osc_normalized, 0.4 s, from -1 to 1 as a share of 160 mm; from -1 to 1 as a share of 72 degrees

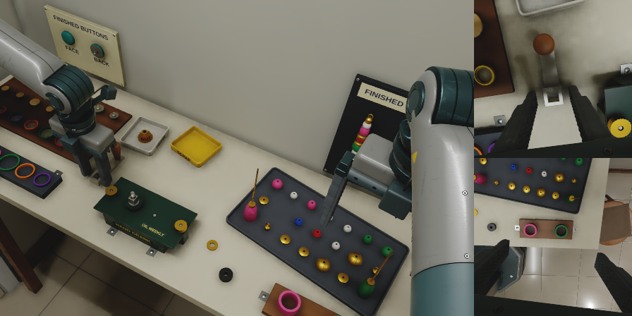R 523 -474 292, 0 0 -100, 0 -100 0, 128. L 505 109 22, 3 0 -100, 10 -99 0, 48. Camera 136 -456 822, 57 32 -76, 55 -83 7

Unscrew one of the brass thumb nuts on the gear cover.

[0.000, 0.000, 0.000, 0.000, 0.000, 0.000, -1.00, -0.009, -0.037, 0.135, 0.001, 0.001, -0.561, 0.35]
